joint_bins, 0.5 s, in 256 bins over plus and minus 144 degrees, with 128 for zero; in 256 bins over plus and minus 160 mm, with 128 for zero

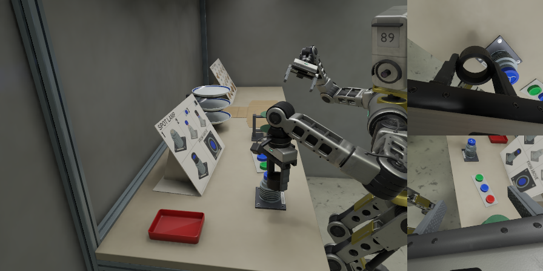R joints 76 39 -29 103 114 -89 138, 399 -89 291, 3 84 -54, 92 19 35, 110. L joints 95 89 -70 97 -86 115 58, 335 493 135, 0 -1 -100, 74 -67 1, 58. Torso joints 340. Base. Camera 163 1233 602, 45 -80 -39, -88 -47 -5

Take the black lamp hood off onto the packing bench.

129 128 128 127 128 128 128 255 124 134 122 128 127 119 104 111 124 128 128 128
